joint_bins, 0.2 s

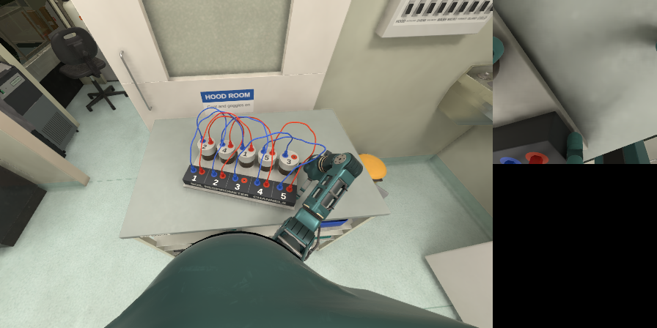R joints 51 31 83 40 -95 128, 443 -321 891, 3 10 -99, -97 -23 -5, 141, tips 0 -76 155, 72 42 152, -66 38 155. Torso joints 685. Base. Head -8 54. Camera 100 -20 1570, 58 -8 -81, -14 -99 -1

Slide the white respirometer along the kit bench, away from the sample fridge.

125 126 133 127 127 131 255 128 127 128 128 128 128 126 129 127 128 128 128 128 128 128
